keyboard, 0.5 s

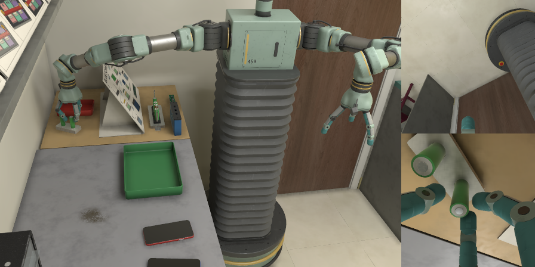R -513 866 1428, 0 100 0, 99 0 15, 25, tips 0 -34 146, 12 7 147, -12 7 146. L 511 671 1081, 0 100 0, -100 0 -9, 142, tips 0 82 147, 71 -41 147, -71 -41 147. Base. Camera 929, 2 54 84, 100 -3 0

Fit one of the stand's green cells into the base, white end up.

R> x14 thumb 0 8 2 index -7 -5 -3 middle 6 -5 -2
